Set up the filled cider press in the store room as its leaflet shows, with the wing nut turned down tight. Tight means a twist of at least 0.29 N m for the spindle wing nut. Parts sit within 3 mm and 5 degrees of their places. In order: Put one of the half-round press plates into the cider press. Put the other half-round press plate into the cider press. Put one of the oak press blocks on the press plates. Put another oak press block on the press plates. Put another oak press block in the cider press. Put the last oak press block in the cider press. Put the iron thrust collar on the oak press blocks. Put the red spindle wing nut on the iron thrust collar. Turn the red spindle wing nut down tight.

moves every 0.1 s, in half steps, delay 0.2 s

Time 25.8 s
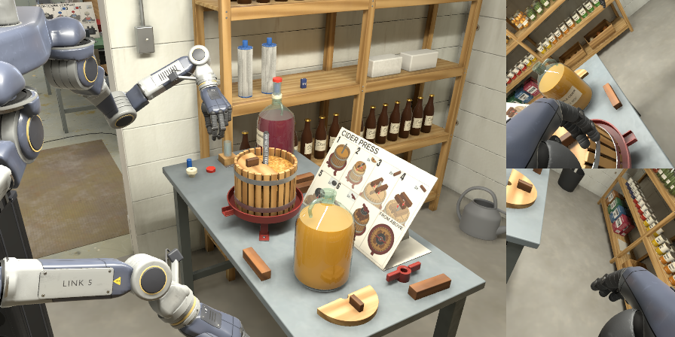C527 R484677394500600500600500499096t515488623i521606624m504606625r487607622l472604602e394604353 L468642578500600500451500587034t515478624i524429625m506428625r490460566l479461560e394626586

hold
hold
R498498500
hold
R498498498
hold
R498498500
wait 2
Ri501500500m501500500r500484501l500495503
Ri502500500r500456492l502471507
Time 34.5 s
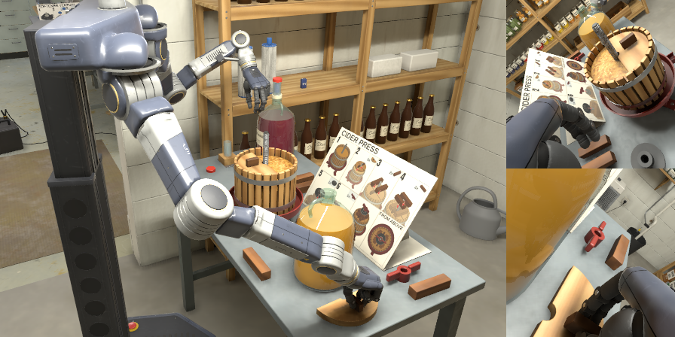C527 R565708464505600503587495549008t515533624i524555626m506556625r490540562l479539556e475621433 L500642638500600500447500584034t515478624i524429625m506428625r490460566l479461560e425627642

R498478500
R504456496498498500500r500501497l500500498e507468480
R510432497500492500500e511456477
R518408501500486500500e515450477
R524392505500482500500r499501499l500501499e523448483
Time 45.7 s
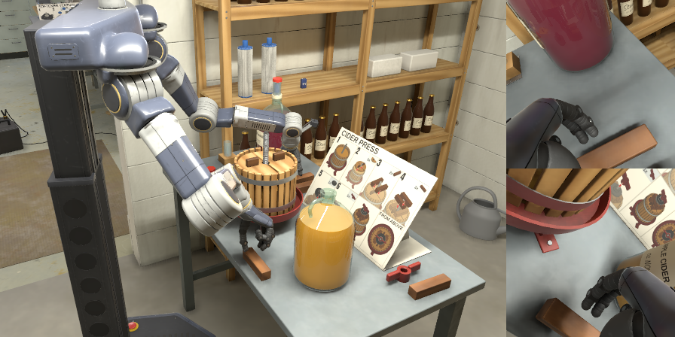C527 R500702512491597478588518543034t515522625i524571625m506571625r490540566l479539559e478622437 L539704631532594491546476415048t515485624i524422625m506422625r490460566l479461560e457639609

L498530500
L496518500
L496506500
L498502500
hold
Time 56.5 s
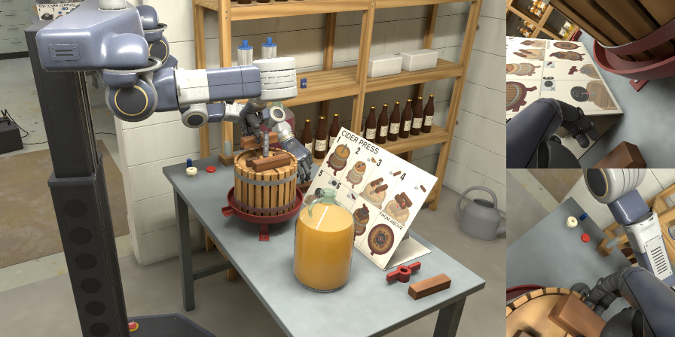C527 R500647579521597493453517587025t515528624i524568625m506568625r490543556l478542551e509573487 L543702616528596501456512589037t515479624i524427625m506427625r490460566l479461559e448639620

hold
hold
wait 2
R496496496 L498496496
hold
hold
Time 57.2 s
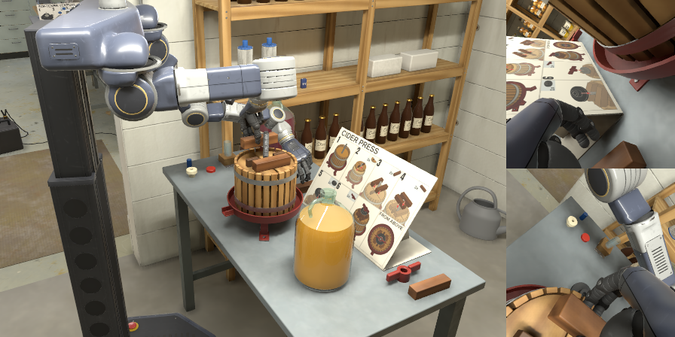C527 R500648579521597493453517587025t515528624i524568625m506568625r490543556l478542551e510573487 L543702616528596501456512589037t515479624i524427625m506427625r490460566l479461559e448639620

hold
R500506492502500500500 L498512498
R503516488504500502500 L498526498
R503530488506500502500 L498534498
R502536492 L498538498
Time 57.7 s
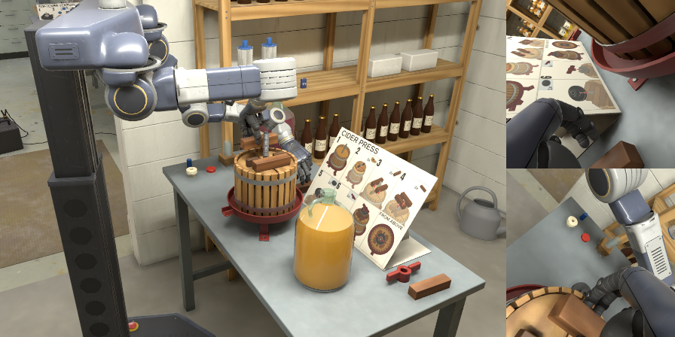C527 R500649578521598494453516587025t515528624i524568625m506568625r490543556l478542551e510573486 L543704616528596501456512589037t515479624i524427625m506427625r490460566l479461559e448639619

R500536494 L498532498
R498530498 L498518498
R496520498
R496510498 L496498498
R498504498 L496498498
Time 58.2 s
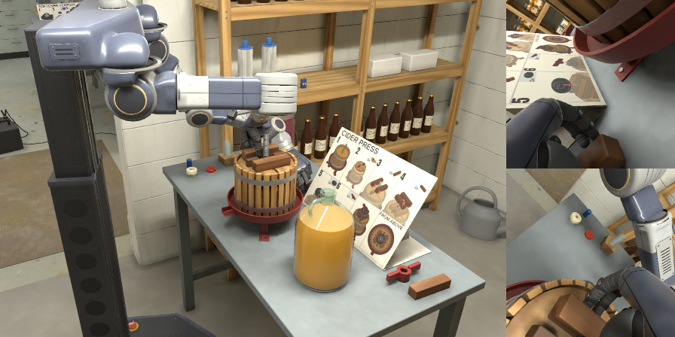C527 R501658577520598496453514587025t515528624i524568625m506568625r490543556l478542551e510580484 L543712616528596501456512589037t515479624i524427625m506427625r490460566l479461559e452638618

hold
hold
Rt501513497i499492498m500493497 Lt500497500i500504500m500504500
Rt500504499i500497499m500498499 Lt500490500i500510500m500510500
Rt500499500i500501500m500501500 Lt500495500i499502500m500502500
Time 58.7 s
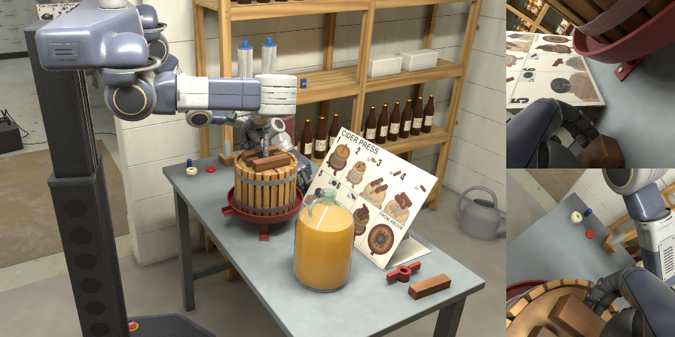C527 R501659577520598496453513587025t515527624i524568625m506568625r490543556l478542551e510581484 L543712616528596501456512589037t515479624i524427625m506427625r490460566l479461559e452638618

Rt500498500i500502500m500502500 Lt500501500i500502500m501500500
Rt500497500i500504500m500503500 Lt500494498i499503499m500504498
Rt500497500i500504500m500504500 Lt501487497i499508499m500508498r500500497l500500498
Ri500502500r500499501l500500501 Lt502480495i499510498m500510497
Rt500498500i500501500r500498504l500500503 Li499509497r500500497l501500497
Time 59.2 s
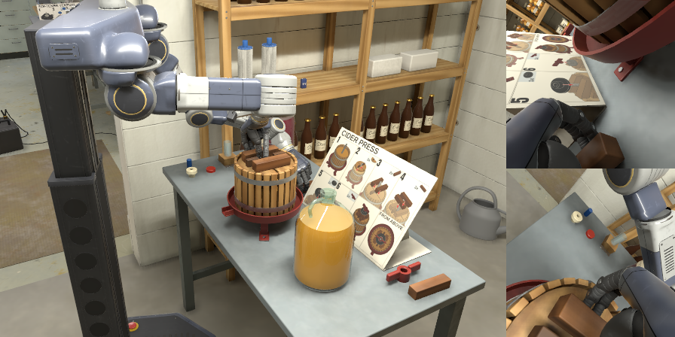C527 R501659577520598496453514587032t515524624i524571625m506571625r490543556l478542551e510581484 L543712616528596501456512589027t515475624i524433625m506433625r490460566l479461559e452638618

R498496498t500498500r500499503l500499503 Lt502480495i499510497m499510497r500500497
R498486498r500498506l501498505 Lr500500497l501499498
R496474498r500500504l501499503 L498496498r500500497l500500498
R494454494r500500504l500500503e500472492 L498486498e504500500
R491438484500502502500r500500502l500500502e499460480 L496474498r500499497l500500498e492500508
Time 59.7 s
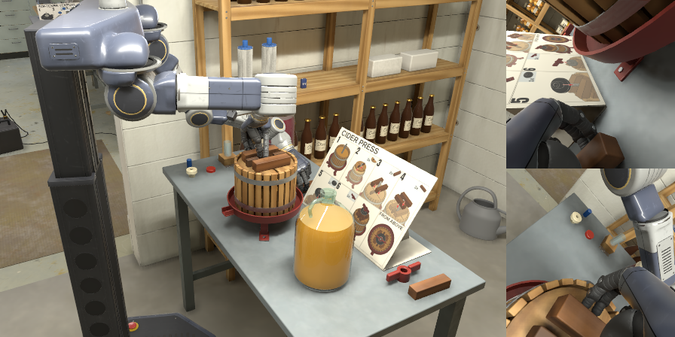C527 R501657577520598496453513587037t515521624i524573625m506573625r490541561l478540556e510581484 L543712616528596501456512589025t515474624i524434625m506434625r490460561l479460555e452638618

R479440449502502504500r500500502e497462444 L484454503500506500500e479504515
R471452408502504504500e491470405 L468436504500514500500e469506516
R482462383502504506500r500500501l501500501e480482383 L452416502500522500500t501481494m500510496r499499499l500499498e463504518
R500470374502504508500r500499501e469494372 L440402497500530500500e465500520
R522474377501504510500e456508376 L434396491500538500500e475496523
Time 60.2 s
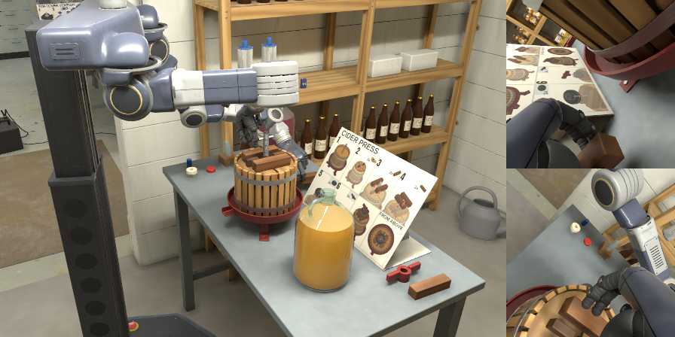C527 R497643563518598497455511588037t515521624i524573625m506573625r490541565l478540558e509571471 L538700617528596499463512592025t515474624i524434625m506434626r491459558l479460553e447639620

R538476382501504510500l500499501e448516385 L435394485500544500500r500499499l500499499e487488525
R550478386501504510500e443522401 L439392481500546502500e499482528
R562478389501504510500e446522419 L441390475500548502500e510476531
R572478394502504508500e455520442 L444390469498550502500e518470531
R577478400502504508500e468514462 L448390465498552502500e522454547
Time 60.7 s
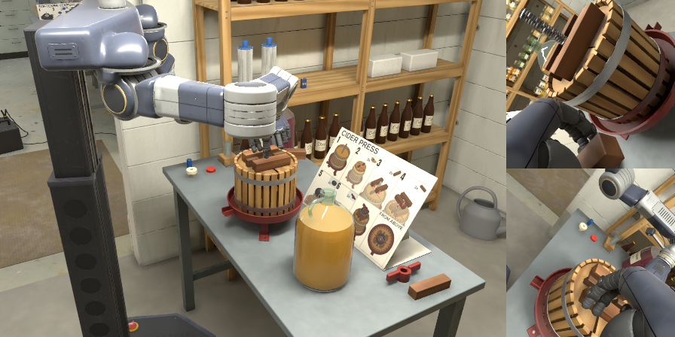C527 R507636530509600498458506590037t515521624i524573625m506573625r490540566l479539560e497573438 L521671613526596489500511599025t515474624i524434625m506434625r490458556l478458551e439638626

R581478406502504508500e481510481 L450390459500554500500e523434565
R581478414500504508500e492506494 L450392455500554500500e524416569
R566480425500504506500 L451394447498552502500e531402564
R547482438500502504500 L453398440498552502500e539392554
R530488455 L456406428498550502500e548386541
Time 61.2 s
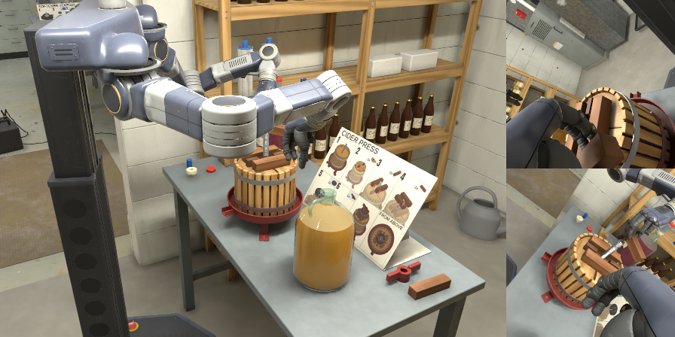C527 R528630505502600500461501592037t515521624i524573625m506573625r490540566l479539560e488576427 L507642601518596479547511588025t515474624i524434625m506434625r490458556l478458551e443624640

R515492473500500500500 L460422416498546502500e555386523
R505496486 L475476411498542502500e560412499
L488530417496538500500e561456477
L499560444496530500500e548500470
L503566474498520500500e529524473
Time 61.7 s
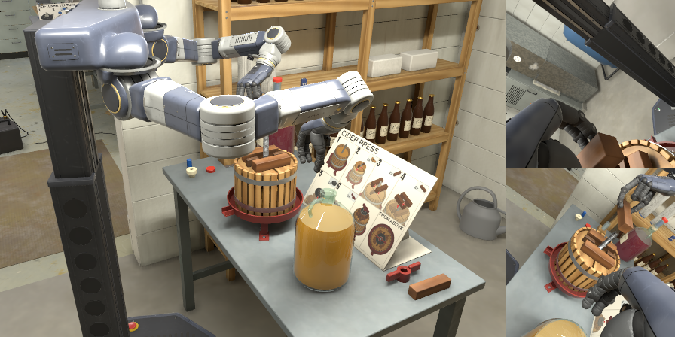C527 R534627496500600500461500592037t515521624i524573625m506573625r490540566l479539560e487576426 L497626580506596473580512559025t515474624i524434625m506434625r490458556l478458551e455596649

L500550492500512500500e515522483
L498530500500508500500e509512490
L496512500
hold
L498498500
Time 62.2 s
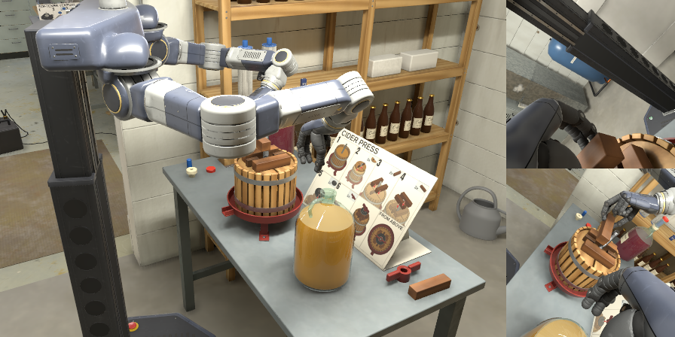C527 R535628496500600500461500592037t515521624i524573625m506573625r490540566l479539560e487576426 L498640574501596472588513546025t515474624i524434625m506434625r490458556l478458551e463598643

hold
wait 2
L498500502
R496500504
hold
hold
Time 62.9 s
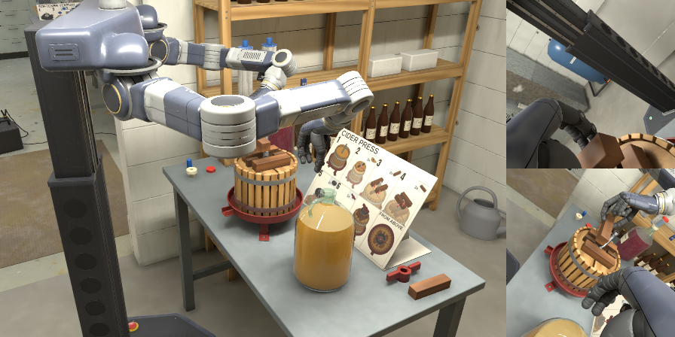C527 R535628496500600500461500592037t515521624i524573625m506573625r490540566l479539560e487576427 L498640574501596472588512546025t515474624i524434625m506434625r490458556l478458551e463599643

R498498500
hold
L500502502498500496500
L502508504494502494500t500480494r500499500
L502518506494502494500
L502532504494502494500
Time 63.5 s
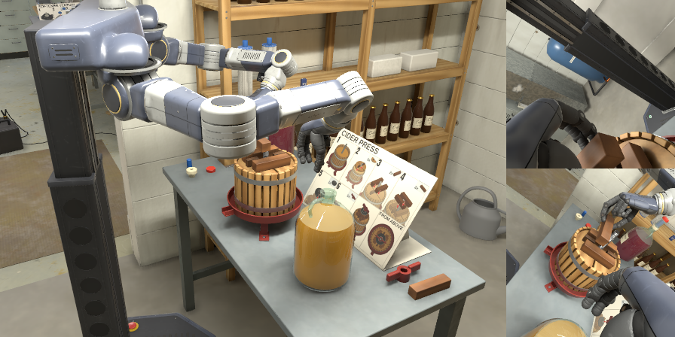C527 R534628496500600500461500592037t515521624i524573625m506573625r490540566l479539560e488576427 L498641575503596471588511546025t515474624i524434625m506434625r490458556l478458551e462599643

L500538502
L498534502e498512496
L498526502e500508496
L498516500e500504498
L498508500
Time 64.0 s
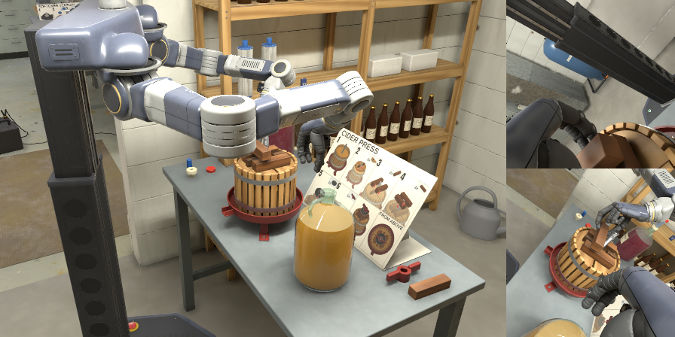C527 R534628497500600500461500592037t515521624i524573625m506573625r490540566l479539560e488576427 L499650575505595468589510544025t515474624i524434625m506434625r490457556l478458551e460604643

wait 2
L496500500t501485496i499507498m500508497
Lt500495499i500502499m500503499
Lt500501500i500499500m500499500
L498500500t500502500i500498500m500498500
Lt500502500i500496500m500497500
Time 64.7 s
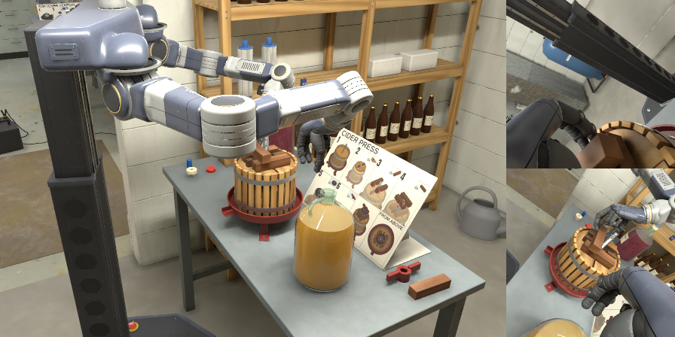C527 R534628496500600500461500592037t515521624i524573625m506573625r490540566l479539560e488576427 L499651575505595468589510545027t514475624i524434625m506433625r490457556l478458551e460604643

Lt500503500i500496500m500496500
Lt500505500i500494500m500493500r500502503l500502504
Lm500495500r500503504l500501503
Lt501502500i500497500r500502506l501502506
hold
L498498500l500500503
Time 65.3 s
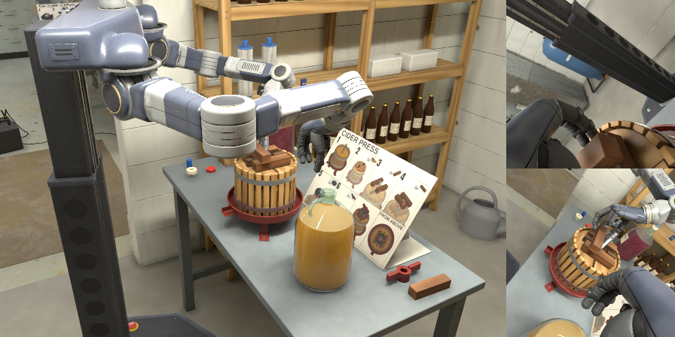C527 R534628496500600500461500592037t515521624i524573625m506573625r490540566l479539560e488576427 L499651575505595468589510545039t514481624i524427625m506426626r490459559l478460553e460604643

L498490500r500500502l500500502
L498476500r500500502
L496458500500498500500r500500502
L496444502502494500500r500500502l501500501
L494444508508478500500e489472517
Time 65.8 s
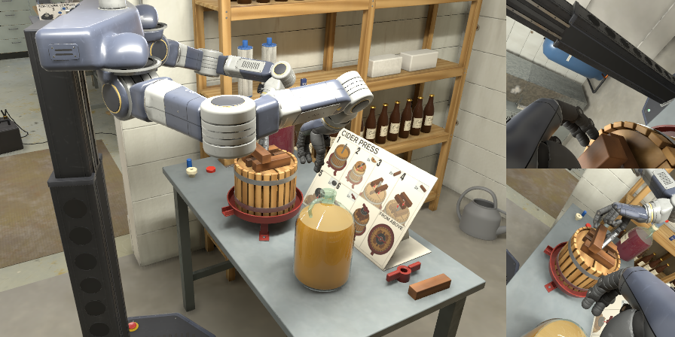C527 R534628496500600500461500592037t515521624i524573625m506573625r490540566l479539560e488576427 L499649575506595468589510545041t515481624i524426625m506425626r490460564l478461558e460603643

L489452511514460503500l500500501e475468527
L487464519516450507500e462474530
L485472525514448509500e454480530
L485478527514448509500e453480528
L485482527513450511500e455480524
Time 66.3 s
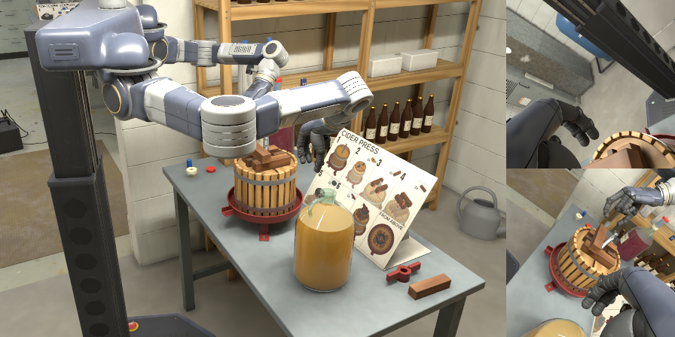C527 R534628496500600500461500592037t515521624i524573625m506573625r490540566l479539560e488576427 L497636578510597479573507568041t515481624i524426625m506425626r490460566l479461560e454596649

L484482529513450513500e455480522
L484482529511452513500e455478520
L487482525507458510500e459480516
L487482521506466508500
L491486518506478506500
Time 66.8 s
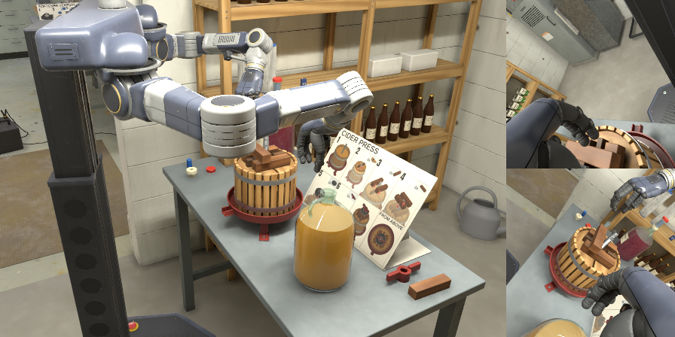C527 R534628497500600500461500592037t515521624i524573625m506573625r490540566l479539560e488576427 L493631587505600496532502595041t515481624i524426625m506425626r490460566l478461560e441590656

L493490512504488504500
L496494504500494502500
hold
hold
hold
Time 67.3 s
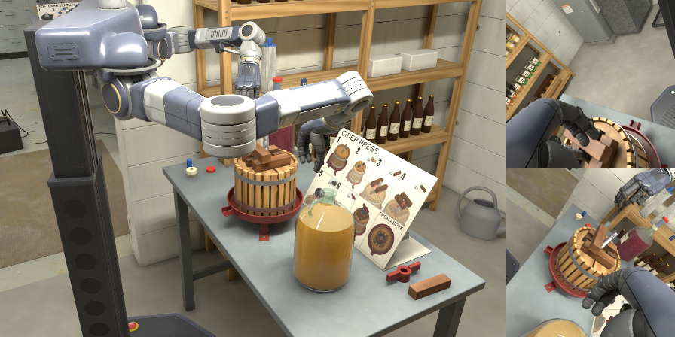C527 R534628497500600500461500592037t515521624i524573625m506573625r490540566l479539560e488576427 L491627591500600500513500599041t515481624i524426625m506425626r490460566l478461560e435587658

B501494505
B503483513
B506471522
B508461529
B510453535
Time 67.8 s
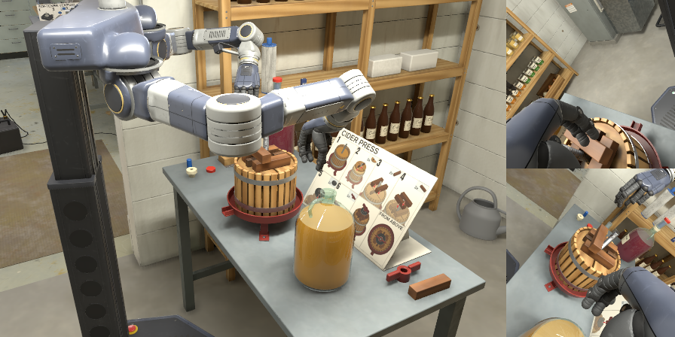C527 R536627497501600500459501591037t515521624i524573625m506573625r490540566l479539560e491576425 L491628590500600499510501599041t515481624i524426625m506425626r490460566l478461560e433588655

B512447540
B513443544
B514441545
B514441545
B513445542
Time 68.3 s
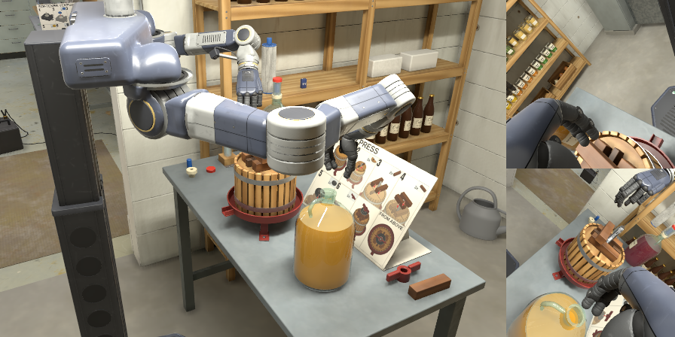C527 R552628488500600500446500584037t515521624i524573625m506573625r490540566l479539560e515576412 L492627573500600500495500600041t515481624i524426625m506425626r490460566l478461560e426588632

B511451538
B509458532
B507467525
B504478517
B502489508
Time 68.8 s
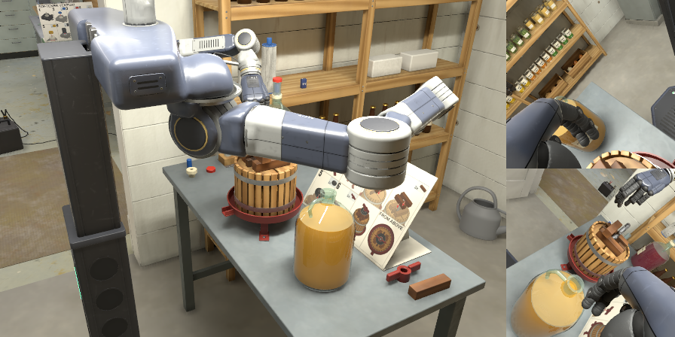C527 R568628483500600500434500575037t515521624i524573625m506573625r490540566l479539560e543576403 L497627558500600500481500598041t515481624i524426625m506425626r490460566l478461560e421588606

hold
hold
hold
hold
hold
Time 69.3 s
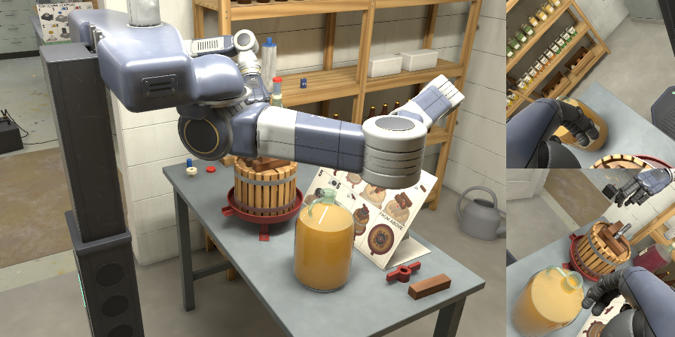C527 R569627483500600500432500574037t515521624i524573625m506573625r490540566l479539560e549576401 L496627557500600500479500598041t515481624i524426625m506425626r490460566l478461560e421588600

hold
hold
hold
R502510500500510500500t500497500i500502500m500502500 L498484504500496500500t500502500i500498500m500498500
R510522499498520500500t500494500i500505500m500505500 L499470514500492500500t500508500i500492500m500492500
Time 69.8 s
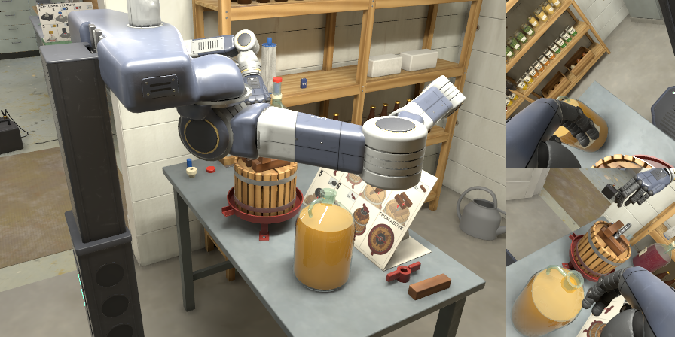C527 R570628483500600500432500574037t515521624i524573625m506573625r490540566l479539560e549576401 L497627557500600500479500598041t515481624i524426625m506425626r490460566l478461560e421588600

R520538497498536500500 L506480548500484500500
R530550496496552500500m500503500e489512479 L512502583500476500500t500505500e480498497
R532552498496560500500e489506475 L515526601502468500500e480508495
R530548498496564500500e487502481 L515546605502464500500e484514495
R530544498496564500500e491498484 L513558601502462500500e484524493
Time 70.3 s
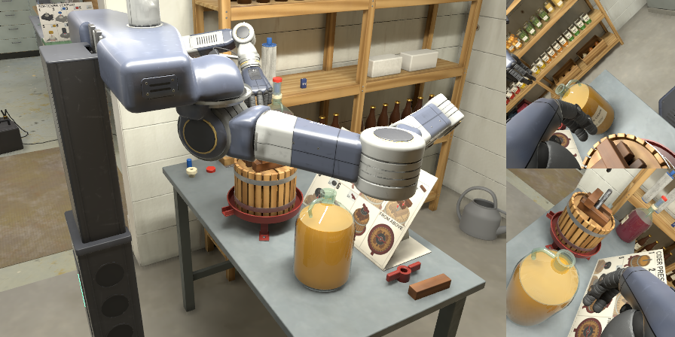C527 R575637482499600497460502592047t515515624i524578625m506578625r490540566l479539560e548579398 L499625571500600500464500593056t515488624i524418625m507417626r490460566l478461560e418586600

R530540498496564500500e494492492 L511562597502458500500e490526493
R530538498498564502500e498484498 L513568591502456500500e494526494
R530538496498564502500e504474506 L514574587502456500500e498530494
R530536496498564502500e509466518 L512580583502454500500e504534494
R530534496498564504500e514458531 L510584579504454500500e504536492
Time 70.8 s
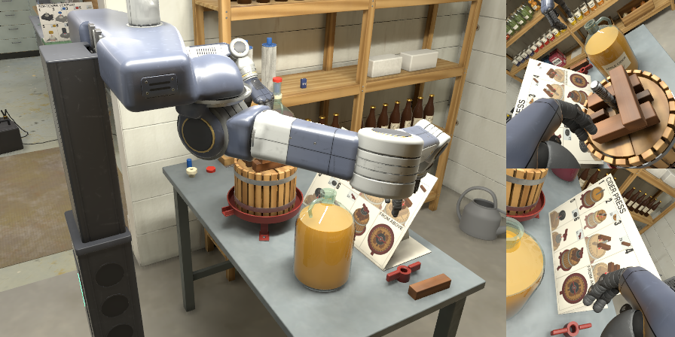C527 R584650482495600495521506598048t515515624i524578625m506578625r490540566l479539560e545577394 L502642598499600500431499572056t515489624i524418625m507417626r490460566l478461560e414592598

R528534497498564504500e520452545 L510590571504456500500e509540490
R528534497498564504500e521450559 L511596565502456500500e516542491
R528534495500564504500e521468559 L509602555502458500500e519546489
R528534495500564504500e518508537 L508604544502460500500e521548485
R526534495500566504500e517538523 L506606530502462500500e523550481
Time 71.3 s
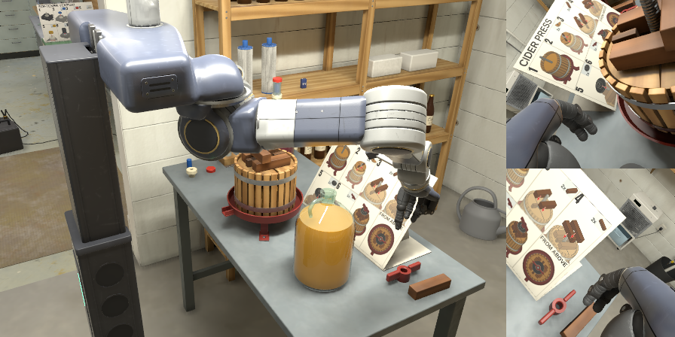C527 R593660482488599498573510568048t515515624i524578625m506578625r490540566l479539560e549565404 L505668619498600500407498536056t515489624i524418625m507417626r490460566l478461560e416603596

R528534493502566502500e517538529 L505604520502466500500e525550479
R526536493502566502500e516534537 L503592510502474500500e525544481
R524538495502566504500e516538541 L502574502502482500500e521534483
R524540497502566504500e514542543 L502550498502488500500
R522540495504564502500e514542547 L500528498502494500500
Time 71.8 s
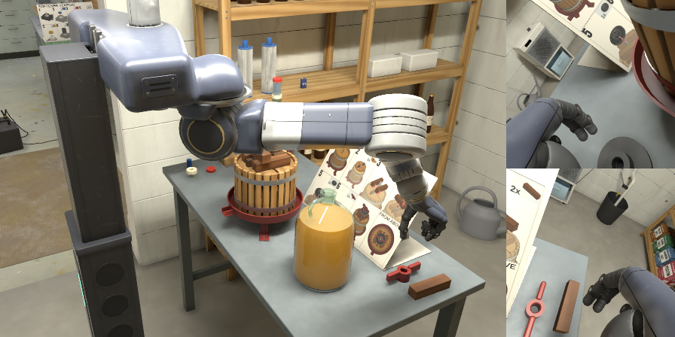C527 R600670481486599507598513512048t515515624i524578625m506578625r490540566l479539560e553571413 L506696627496600499400496506056t515489624i524418625m507417626r490460566l478461560e422616591

R518542495504564502500e510544549 L498512498
R518544495504564502500e507550552
R516548495504564502500e503550554
R512552495504564502500
R510556497504564500500
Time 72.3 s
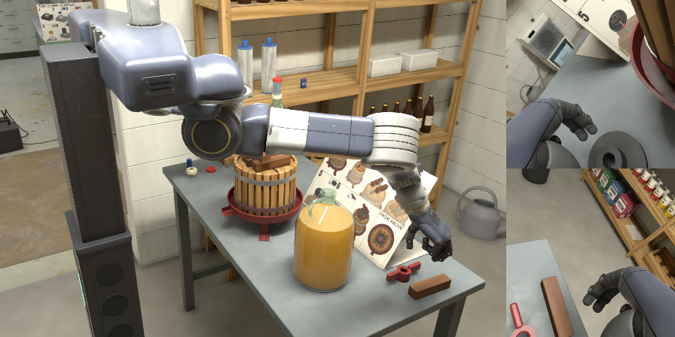C527 R607682481490598518587517453048t515515624i524578625m506578625r490540566l479539560e556583425 L506702627496600500400496502056t515489624i524418625m507417626r490460566l478461560e424619589

R508556496504560500500
R502552498504550500500
R500544498502540498500
R500532498502528498500
R498518498500516500500
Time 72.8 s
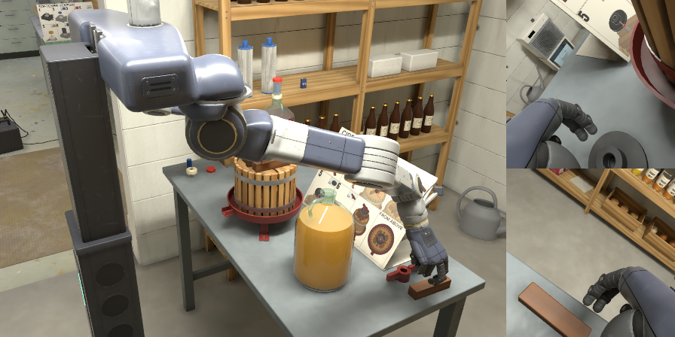C527 R610698481501597524549521415048t515515624i524578625m506578625r490540566l479539560e553599439 L506702627496600500400496502056t515489624i524418625m507417626r490460566l478461560e424619589

R498508498500506500500
hold
hold
hold
hold
R498498496
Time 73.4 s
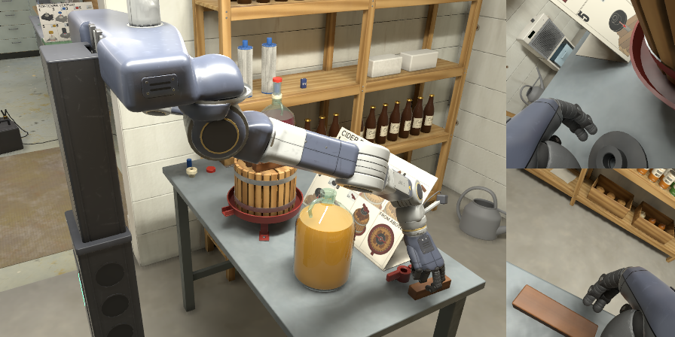C527 R610702481504597525540521411048t515515624i524578625m506578625r490540566l479539560e551604444 L506702627496600500400496502056t515489624i524418625m507417626r490460566l478461560e424619589

R498496496 L500496496
R500496496
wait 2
L500498498
R496502498
R496512498500502500500
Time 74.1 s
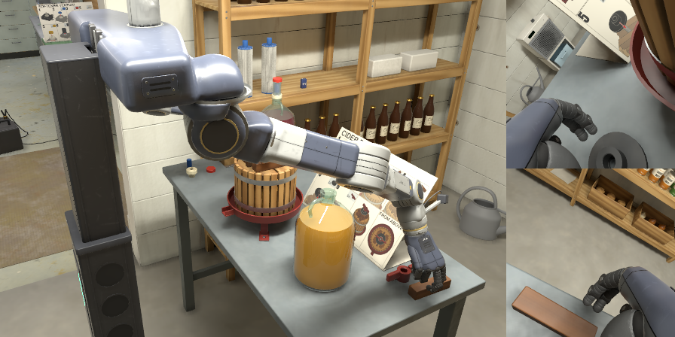C527 R610701480504597525540521411048t515515624i524578625m506578625r490540566l479539560e551604444 L506702626496600500400496502056t515489624i524418625m507417626r490460566l478461560e424619589

R498526498
R498536500
R498540498
R498532498
R496518498
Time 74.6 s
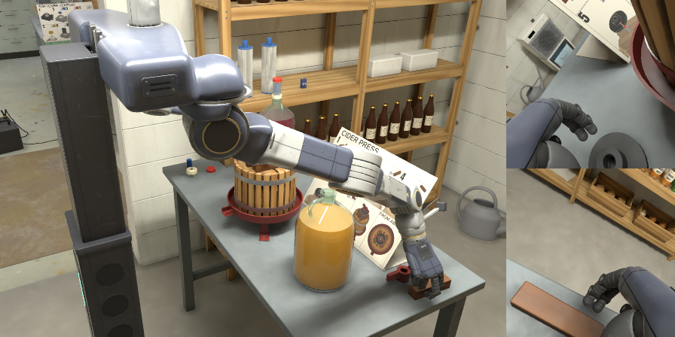C527 R610708481504597525539521410048t515515624i524578625m506578625r490540566l479539560e549609448 L506702626496600500400496502056t515489624i524418625m507417626r490460566l478461560e424619589

R496506498
hold
R498498496
hold
Rt500505500i500496500m500496500
Rt500513500i500488500m500488500
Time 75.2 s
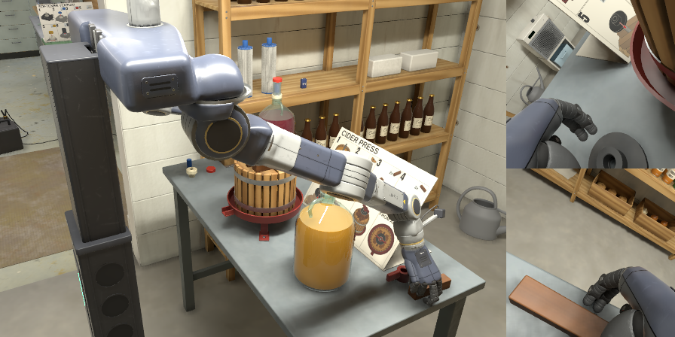C527 R610712480504597524539521410048t515515624i524578625m506578625r490540566l479539560e545613452 L506702626496600500400496502056t515489624i524418625m507417626r490460566l478461560e424619589

Ri500488500m500488500
Rt500510500i500489500m500489500
Rt501501499i499500499m500500499l500500499
Rt501510498i499498499m500498498r500500498l501501498
Rt502518495i499495498m500495497r500500497l501500497
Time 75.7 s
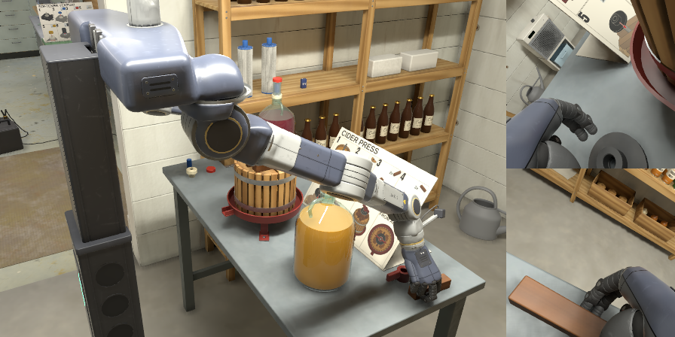C527 R610712480504597524539521410028t515524625i524567626m506567626r490540566l479539560e545613452 L506702626496600500400496502056t515489624i524418625m507417626r490460566l478461560e424619589

Ri499493498m500493497r500500497l501500497
Rt502518495i499489498m499489497r500500497
Rr500500497l501500498
R498496498t501517495r500500497l500500498
R498488498t501518495r500500497l500500498
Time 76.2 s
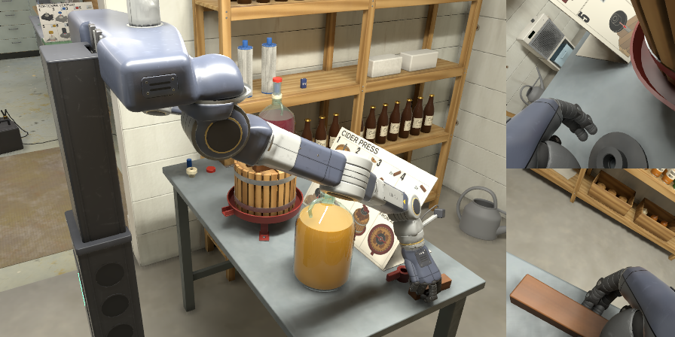C527 R610712480504597524539521410025t515527624i524567625m506568625r490540562l479539556e545613452 L506702627496600500400496502056t515489624i524418625m507417626r490460566l478461560e424619589

R496476498e517476485
R494452498r500501498l500501498e528454467
R490430497e532442456
R484406497e533428450
R478390501r499501499l500501499e527422447
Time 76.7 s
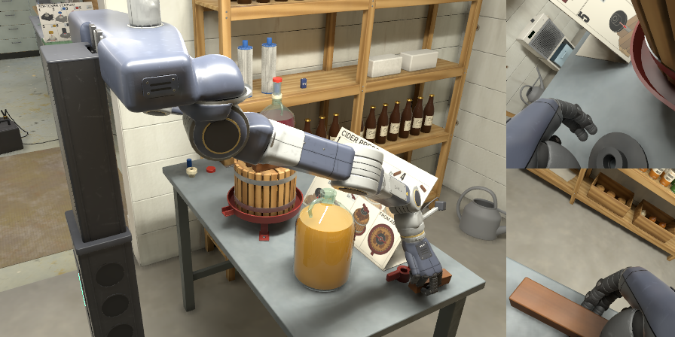C527 R610705481505597524539521410025t515527624i524567626m506567625r490540558l479540553e549608448 L506702627496600500400496502056t515489624i524418625m507417626r490460566l478461560e424619589

R472384509e520420461
R465384520e513424477
R456390534r500501499l500501499e508432494
R448398547e504442504
R441408559500492500500e499448516
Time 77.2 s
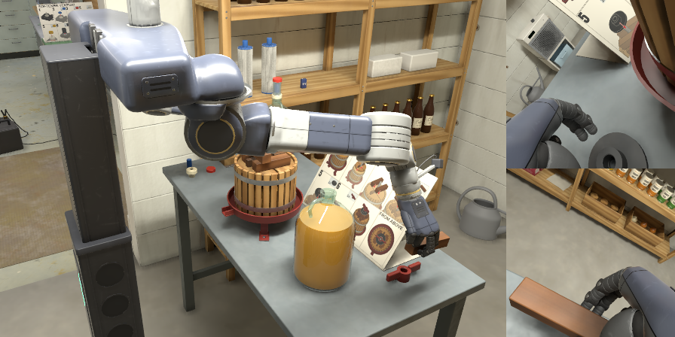C527 R602675483505597524539520410025t515527624i524567626m506567625r490541557l478541552e556585435 L506702626496600500400496502056t515489624i524418625m507417626r490460566l478461560e424619589

R436418567500482500500e497450524
R432428573502470502500e496460530
R428436576502460502500e494462532
R428444578500452500500e492466536
R428448582500448500500e492476540
